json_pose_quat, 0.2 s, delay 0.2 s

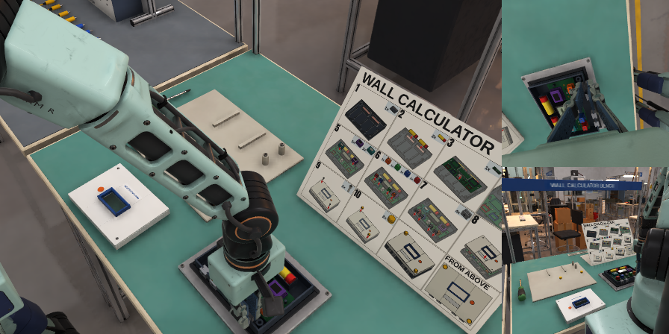R 369 -302 55, 0 0 -100, -100 1 0, 11. Base. Camera 140 -582 790, 44 52 -73, 76 -65 0
{"arm": {"position": [0.369, -0.302, 0.055], "rotation": [0.001, -0.704, 0.710, 0.002], "gripper": 0.011}, "base": [0.000, 0.000, 0.000]}

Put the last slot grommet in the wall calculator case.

{"arm": {"position": [0.369, -0.302, 0.045], "gripper": 0.000}}
